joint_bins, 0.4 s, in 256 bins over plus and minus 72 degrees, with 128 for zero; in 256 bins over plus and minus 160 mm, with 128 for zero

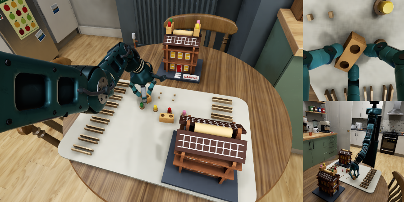R joints -3 38 40 -35 -54 -119, 619 -23 43, 0 0 -100, -73 69 0, 34, tips 0 -26 153, 22 13 152, -20 12 153. Torso joints 721. Base. Camera 100 -176 588, 66 15 -74, 17 -98 -5

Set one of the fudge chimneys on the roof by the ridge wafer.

128 128 128 128 128 128 0 128 142 122 111 118 121 141 120 120 128 128 128 128
